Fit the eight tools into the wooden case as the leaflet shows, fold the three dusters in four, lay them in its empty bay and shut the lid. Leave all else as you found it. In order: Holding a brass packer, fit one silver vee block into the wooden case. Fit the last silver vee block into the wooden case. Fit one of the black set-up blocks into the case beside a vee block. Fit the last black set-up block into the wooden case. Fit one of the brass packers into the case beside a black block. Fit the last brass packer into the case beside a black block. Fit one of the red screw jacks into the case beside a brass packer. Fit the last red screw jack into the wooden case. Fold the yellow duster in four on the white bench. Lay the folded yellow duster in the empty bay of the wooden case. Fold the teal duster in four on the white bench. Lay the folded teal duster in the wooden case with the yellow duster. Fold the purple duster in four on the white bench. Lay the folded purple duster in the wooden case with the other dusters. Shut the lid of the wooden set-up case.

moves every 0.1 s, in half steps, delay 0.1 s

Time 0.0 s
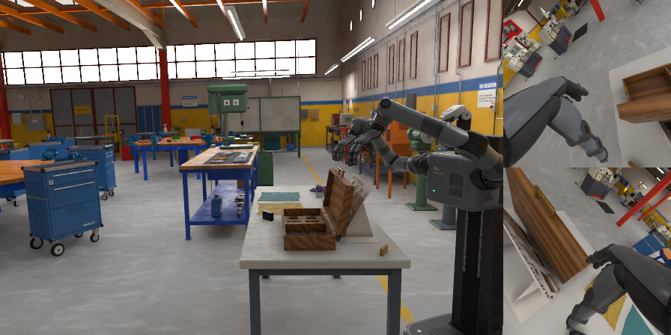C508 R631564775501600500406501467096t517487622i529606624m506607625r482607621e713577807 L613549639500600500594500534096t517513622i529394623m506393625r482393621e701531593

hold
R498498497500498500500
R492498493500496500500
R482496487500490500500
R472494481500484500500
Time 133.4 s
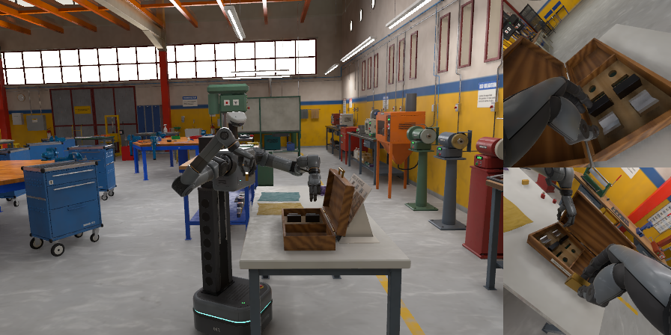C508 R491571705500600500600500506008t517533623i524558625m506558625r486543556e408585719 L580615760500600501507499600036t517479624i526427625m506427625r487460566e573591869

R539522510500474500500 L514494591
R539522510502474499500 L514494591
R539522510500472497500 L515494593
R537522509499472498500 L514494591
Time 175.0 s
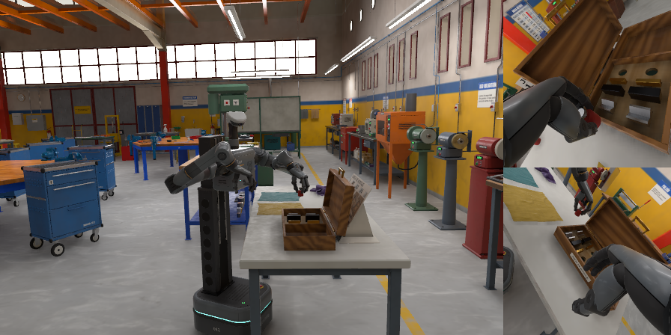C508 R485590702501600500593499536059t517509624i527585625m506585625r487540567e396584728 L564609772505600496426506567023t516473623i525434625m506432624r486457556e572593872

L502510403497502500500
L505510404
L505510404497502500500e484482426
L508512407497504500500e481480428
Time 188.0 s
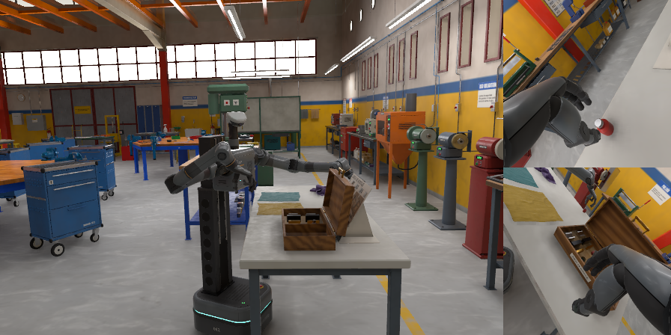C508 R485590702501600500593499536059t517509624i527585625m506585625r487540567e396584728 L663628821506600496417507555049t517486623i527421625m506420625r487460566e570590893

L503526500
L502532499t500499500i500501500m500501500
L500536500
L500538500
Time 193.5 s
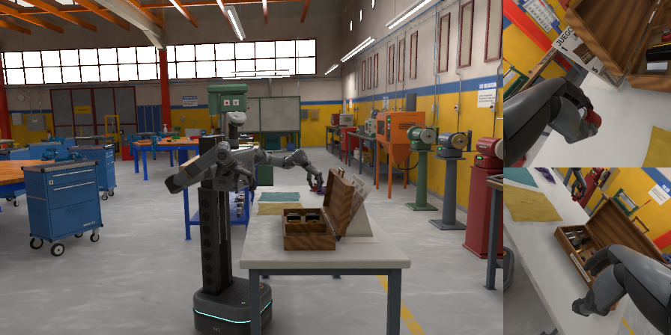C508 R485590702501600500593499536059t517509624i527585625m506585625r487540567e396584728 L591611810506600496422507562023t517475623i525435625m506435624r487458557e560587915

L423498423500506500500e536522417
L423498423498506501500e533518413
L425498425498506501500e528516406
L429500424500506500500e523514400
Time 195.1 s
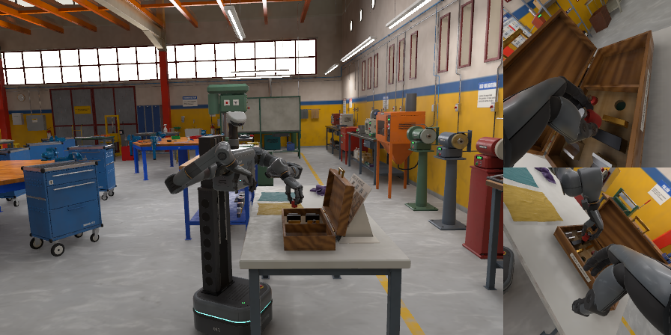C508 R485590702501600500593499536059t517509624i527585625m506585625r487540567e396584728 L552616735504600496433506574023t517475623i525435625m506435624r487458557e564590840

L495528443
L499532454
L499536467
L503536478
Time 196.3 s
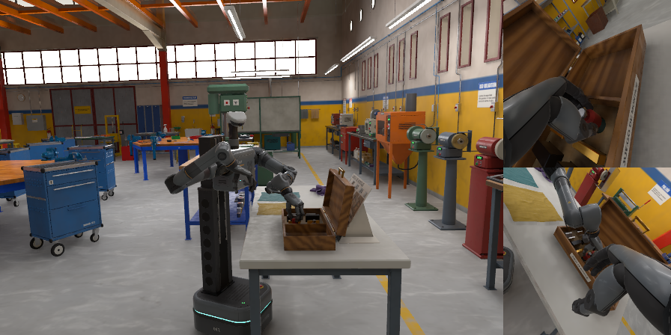C508 R485590702501600500593499536059t517509624i527585625m506585625r487540567e396584728 L550634718504600494434507575023t517475623i525435625m506435624r487458557e555594828

hold
L500502503
L500504503
L500508503
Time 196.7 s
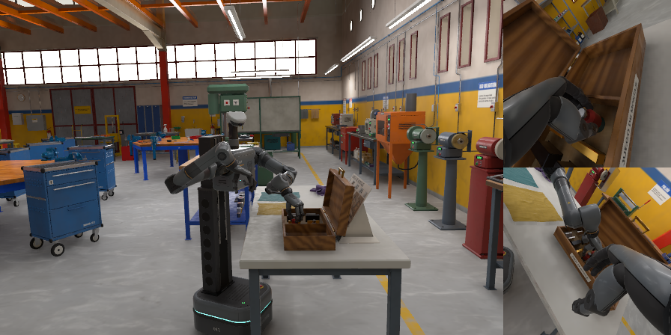C508 R485590702501600500593499536059t517509624i527585625m506585625r487540567e396584728 L550635718504600494434507575023t517475623i525435625m506435624r487458557e555594828

L500508500
L500510500
L498508501
L498506501
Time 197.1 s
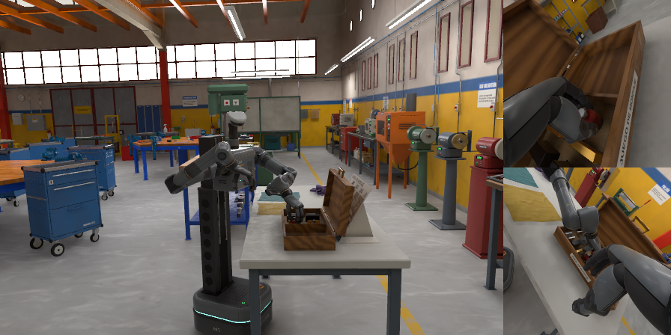C508 R485590702501600500593499536059t517509624i527585625m506585625r487540567e396584728 L550637718504600495434507575023t517475623i525435625m506435624r487458557e554595829

L500504500e502494496
hold
hold
hold
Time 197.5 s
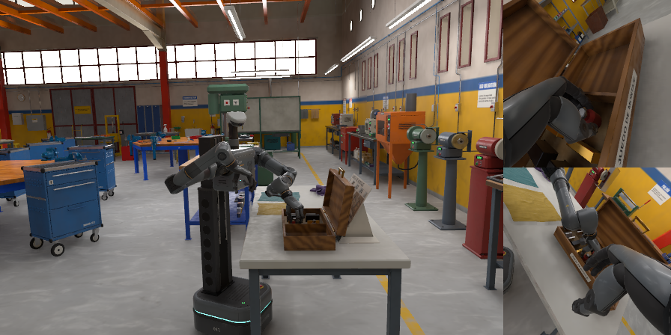C508 R485590702501600500593499536059t517509624i527585625m506585625r487540567e396584728 L550638718504600495434507575023t517475623i525435625m506435624r487458557e554595828

hold
hold
L500498503
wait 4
L500500500
L500502500
L500504500
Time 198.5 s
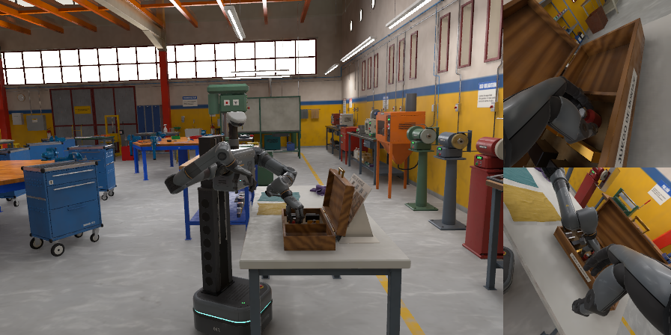C508 R485590702501600500593499536059t517509624i527585625m506585625r487540567e396584728 L550638718504600494434507575023t517475623i525435625m506435624r487458557e555595829

hold
L500500503
hold
hold
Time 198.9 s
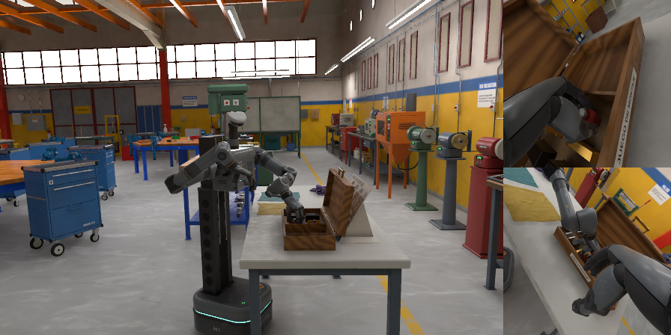C508 R485590702501600500593499536059t517509624i527585625m506585625r487540567e396584728 L550639718504600494434507575023t517475623i525435625m506435624r487458557e554595829

L500500500
hold
Lt503480494i499511497m500508497
Lt501493499i500504499m500503499
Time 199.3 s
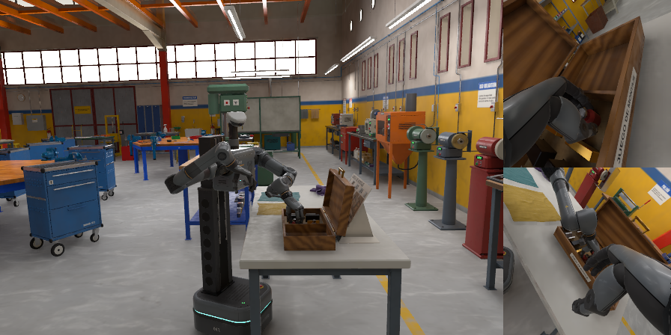C508 R485590702501600500593499536059t517509624i527585625m506585625r487540567e396584728 L550639719504600494434507575023t517475623i525435625m506435624r487458557e554595829

Lt500501500i500499500m500499500
Lt500501500i500499500m500499500
Lt500501500i500498500m500498500
Lt500502500i500498500m500498500
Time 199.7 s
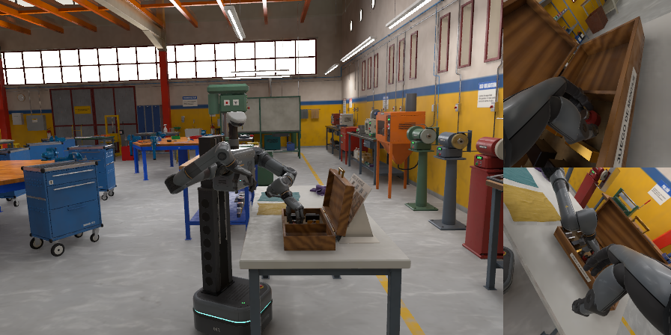C508 R485590702501600500593499536059t517509624i527585625m506585625r487540567e396584728 L550639719504600494434507575027t517477624i525434625m506434624r487458557e554595829

Lt500505500i501493500m500495500r500501502
Lt500503500i501494500m500495500r500501505
Lt500501500r500502506
Lt500499500i500499500r500501506
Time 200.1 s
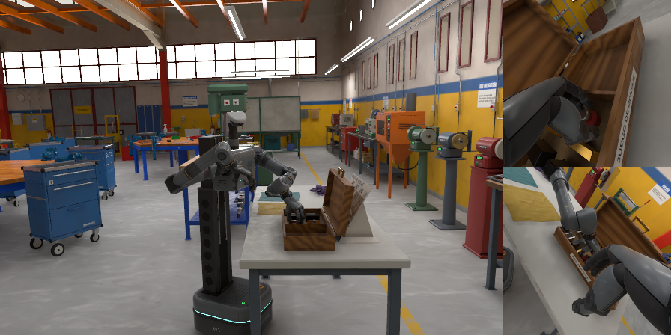C508 R485590702501600500593499536059t517509624i527585625m506585625r487540567e396584728 L550639719504600494434507575036t517480624i526427625m506429624r487459560e554595829

Lr500501505
hold
Lr500500502
hold
hold
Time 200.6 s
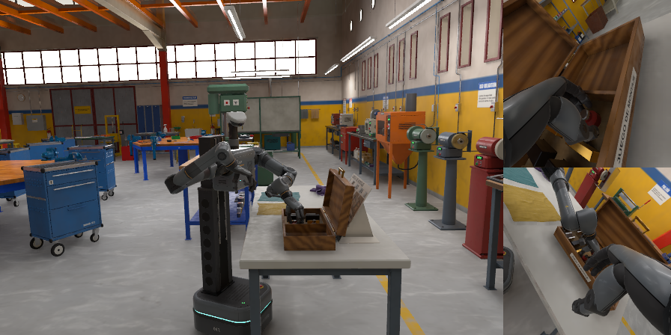C508 R485590702501600500593499536059t517509624i527585625m506585625r487540567e396584728 L550639719504600494434507575036t517480624i526427625m506428624r487460566e554595829

hold
L500496500i500499500m500499500
L500490500
L500480500m500499500
L500474500
L500470500
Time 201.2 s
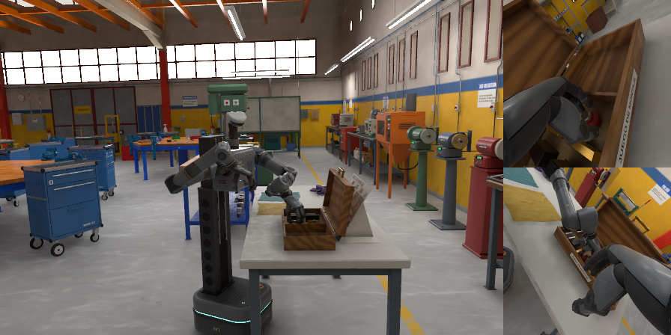C508 R485590702501600500593499536059t517509624i527585625m506585625r487540567e396584728 L550637719504600495434507575037t517480624i526426625m506427624r487460566e555595829

L500470500
L500470500
L500468500
L501470502
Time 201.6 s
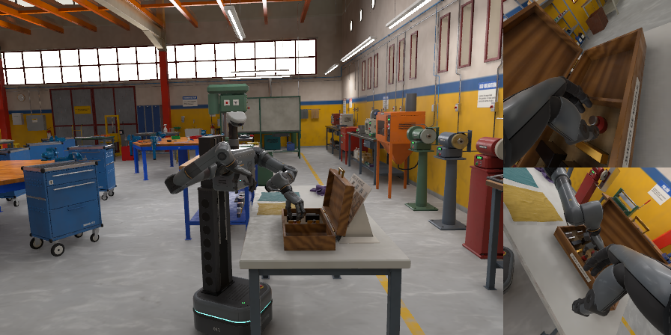C508 R485590702501600500593499536059t517509624i527585625m506585625r487540567e396584728 L550630718504600494434507575037t517480624i526426625m506427625r487460566e556592828

L500472503
L498478501
L500486500
hold
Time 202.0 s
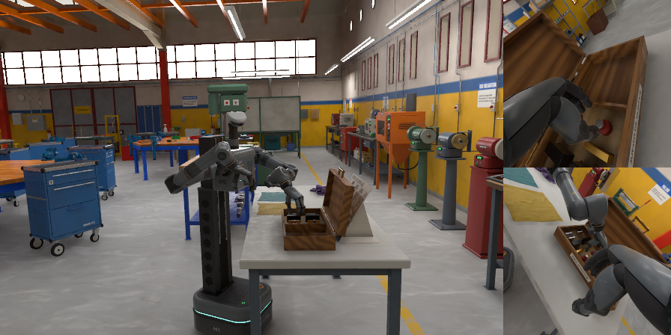C508 R485590702501600500593499536059t517509624i527585625m506585625r487540567e396584728 L550625719504600494434507575037t517480624i526426625m506427625r487460566e556590828

hold
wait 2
R500498500 L500498500
R500490500e503494498 L500490500e502484499
R500476500e503478498 L500476500e502470499
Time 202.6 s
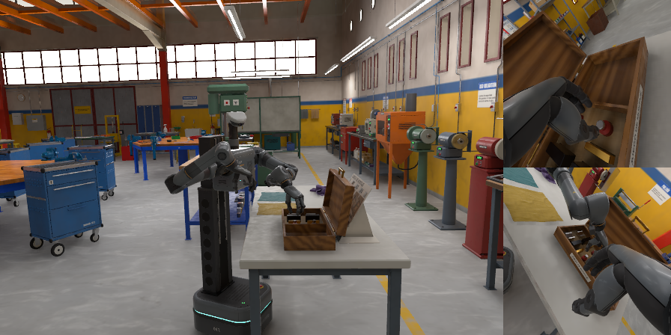C508 R485590702501600500593499536059t517509624i527585625m506585625r487540567e396584728 L550624719504600495434507575037t517480624i526426625m506427625r487460566e556590828

R498462501e502462499 L500460500e502460499
R500450503e502456496 L498450501e500456497
R500450503e503458495 L500450503e500458500
R500458500e503460498 L500458500e500460500
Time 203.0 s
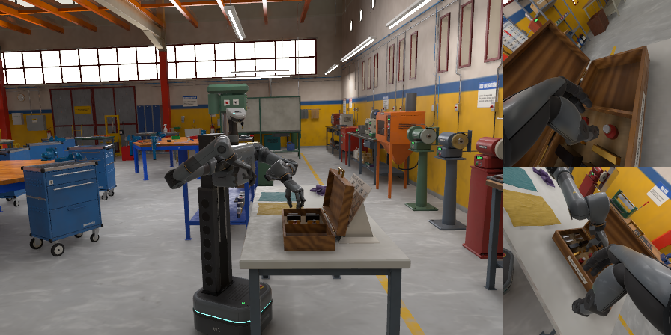C508 R485581702501600500593499536059t517509624i527585625m506585625r487540567e397577728 L550614719504600494434507575037t517480624i526426625m506427625r487460566e556582827

R500464500e500462500 L500464500e500462500
R500464500e502462499 L500464500e499462498
R500462500e502460499 L500462500e500462500
R500462500e502462499 L500462500e500462500
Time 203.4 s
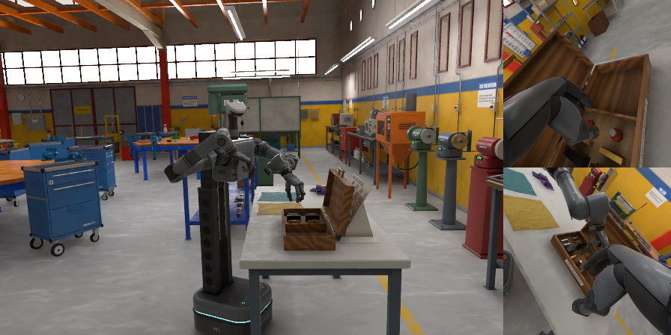C508 R485573702501600500593499536059t517509624i527585625m506585625r487540567e397569727 L550606718504600495434507575037t517480624i526426625m506427625r487460566e557574827

R500470500e498464501 L500472500e498466501
R500486500e498476504 L501486502e498478501
hold
hold
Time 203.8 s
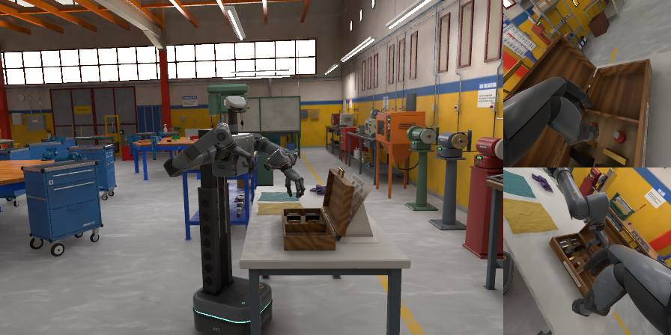C508 R485568702501600500593499536059t517509624i527585625m506585625r487540567e396562728 L550601719504600494434507575037t517480624i526426625m506427625r487460566e556567828

L500500500
hold
hold
B494500507
B482500520
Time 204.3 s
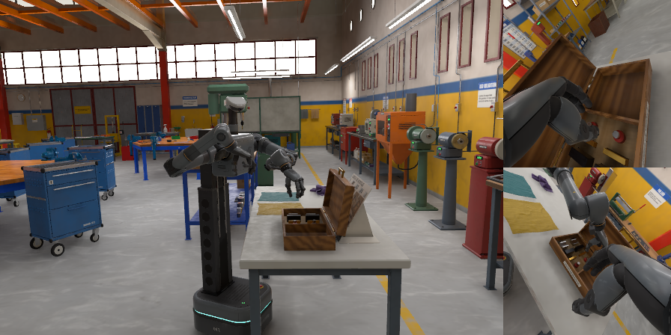C508 R485568702501600500593499536059t517509624i527585625m506585625r487540567e396562728 L550602719504600494434507575037t517480624i526426625m506427625r487460566e556567828

R498498504 B467499538
L493494508 B455498552
R493494511 L495492509 B446497562
B440496566
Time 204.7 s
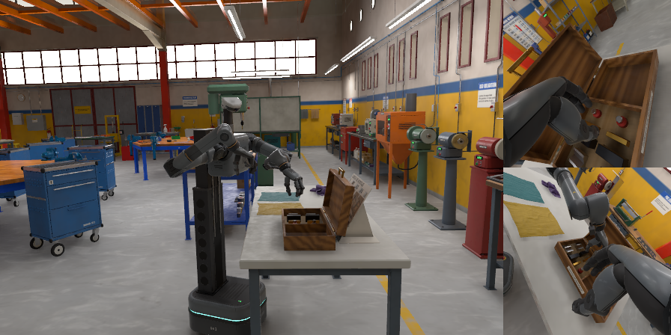C508 R487568710501600501589499545059t517509624i527585625m506585625r487540567e396562728 L550602733505600495427507568037t517480624i526426625m506427625r487460566e545567842

R500500500 B439496568
B440496566
R500500497 B445497560
L500500500 B454497550
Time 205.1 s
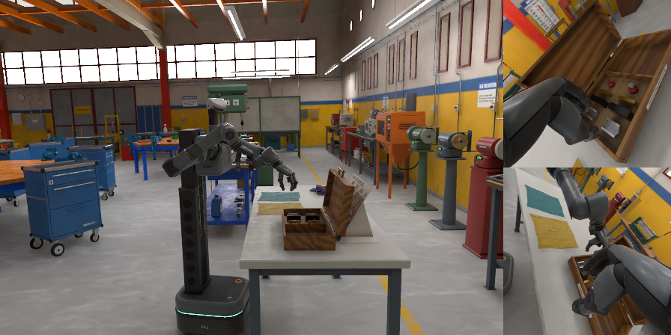C508 R488568729501600500578499562059t517509624i527585625m506585625r487540567e395562727 L544601764506600496415507552037t517480624i526426625m506427625r487460566e518567870

B464498538
R505502496 B478499523
L505504496 B491499507
R503504495 L505504493
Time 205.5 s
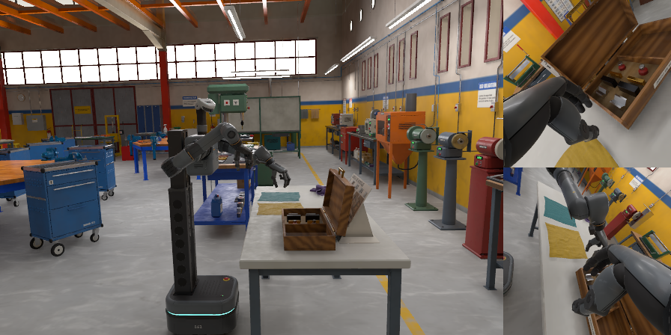C508 R485567740501600500570499571059t517509624i527585625m506585625r487540567e394562726 L537601782507600496409507541037t517480624i526426625m506427625r487460566e499567883

hold
hold
hold
hold
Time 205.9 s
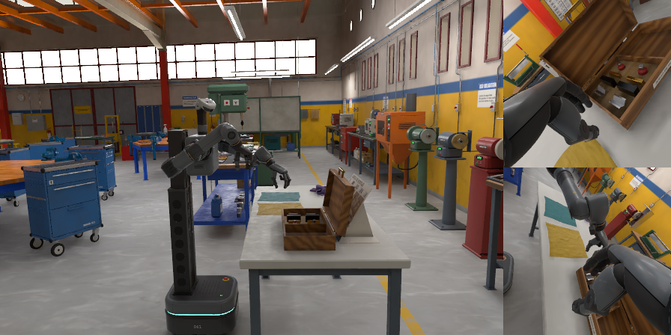C508 R485568739501600501570499571059t517509624i527585625m506585625r487540567e393562727 L538602780506600497409507541037t517480624i526426625m506427625r487460566e499567883

hold
hold
B500500500
Re516522500
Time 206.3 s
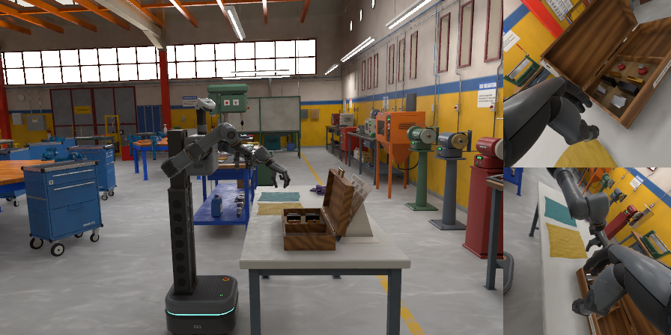C508 R485568739501600501570499571059t517509624i527585625m506585625r487540567e393562727 L538601781506600497409507541037t517480624i526426625m506427625r487460566e498567883

Re530544502
Re537554504
Re539554507
R499500498e543552509
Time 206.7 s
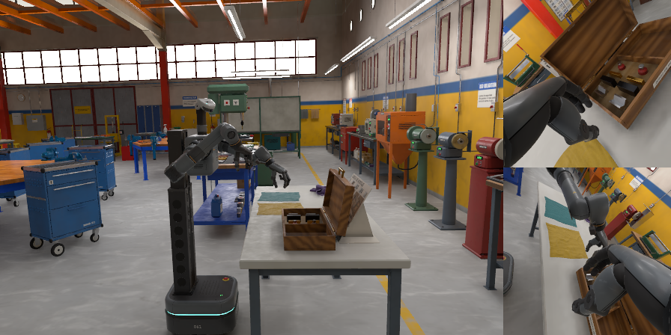C508 R485568739501600501570499571059t517509624i527585625m506585625r487540567e398570727 L537601781506600497409507541037t517480624i526426625m506427625r487460566e498567883

Rt500501500m500499500e544550511 Li500501500
R504502505500502500500t500506500i500496500m500495500e533536509 L498500507t500503500i500498500m500497500
R510508510e515518506 L496502514500498500500
R517520518498506501500i500496500m500495500 L494506528500496500500
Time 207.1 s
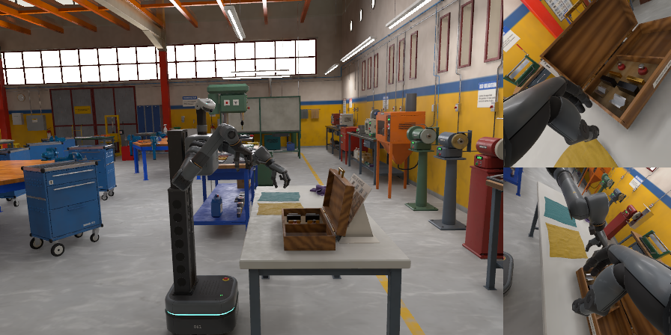C508 R486568739501600501571499571054t517511624i527583625m506582625r487540567e407581729 L537601782506600497409507541039t517481624i526426625m506425625r487460566e499567884

R525530528500510500500t500504500i500495500m500495500 L492508542501496502500
R537542540500512500500t500504500i500495500 L490510562501494502500
R546552548500516500500i500498500 L489514576501492502500
R551558554500518500500t501512498i500494499m500494498r500500497 L486516585501490502500
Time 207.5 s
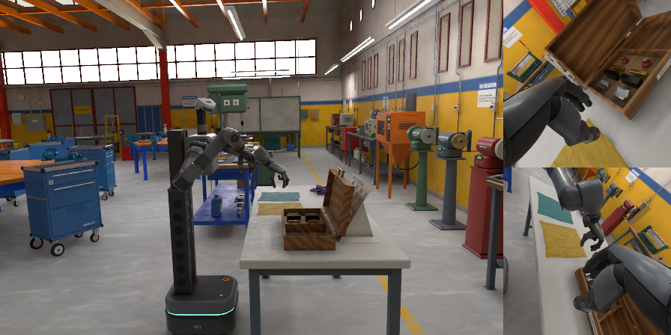C508 R492576746500600501576500565044t517517624i526577625m506577625r487540567e406582731 L535603792506600497407507537042t517482624i526424625m506424625r487460566e499572895

R553562557499518498500t500502500i500497500m500498500r500499500 L485516586501490502500e496520575
R555564559499520498500t500498500i500499500m500501500r500500501 L484518589502490503500e493516577
R556564558502520499500i500502500 L484518589502490503500e487516577
R552564559502520499500 L483518591501490504500e481516579
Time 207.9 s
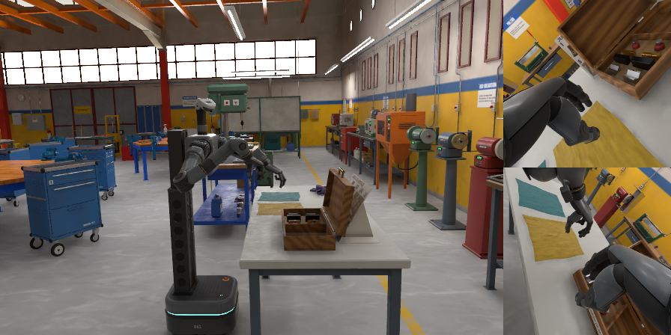C508 R502588756499600500583500555037t517521623i526574625m506574624r487540566e407583731 L533607808505600498405506531042t517482624i526424625m506424625r487460566e498575907

R547562562499522498500 L480520590502490503500e475516578
R537560565499524498500 L479524589501490502500e471514576
R525560570500526497500 L477528590501490502500e465512579
R515556573500526497500e518528513 L473530588501490502500e460510578
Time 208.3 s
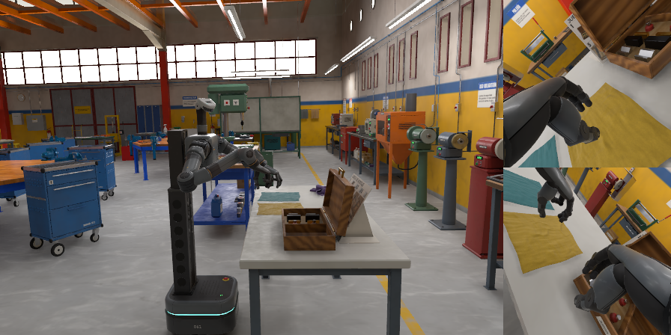C508 R512602769499600500591501541042t517517623i526576624m506576624r487540567e412583730 L529611827504600499403504524042t517482624i526424625m506424625r487460566e493579924

R505552573500526497500e519558536 L470530585501492502500
R497552577500528497500e514600576 L470534585502492503500
R494552579500530497500e512594580 L469534586501490502500
R494552579500530497500e513562561 L468536585501490502500
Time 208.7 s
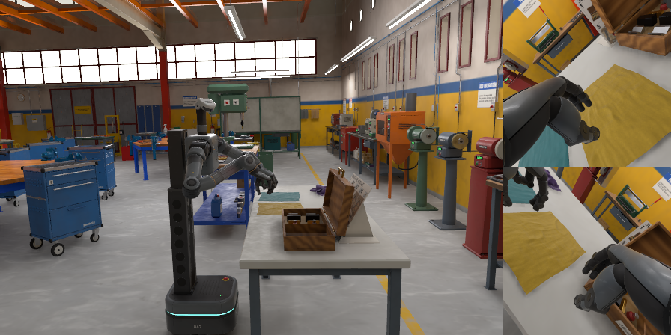C508 R513614785500600500597500523042t517517623i526576624m506576624r487540567e416595738 L523618846503600499402503518042t517482624i526424625m506424625r487460566e483580941

R493552572500526497500 L471538576501492502500
R495554561502522499500 L477542564501494502500
R495554545500516500500 L481544551501496502500
R498552530500510500500 L487546536501496502500
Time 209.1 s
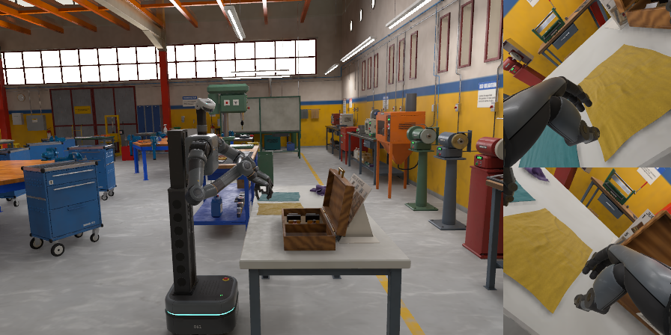C508 R512625801502600500600498503042t517517623i526576624m506576624r487540567e418606750 L516626863502600500401502512042t517482624i526424625m506424625r487460566e471579955

R498550517500506500500 L492546519
R499546506 L498544507
R500538500 L500536500
R502528499 L500528500
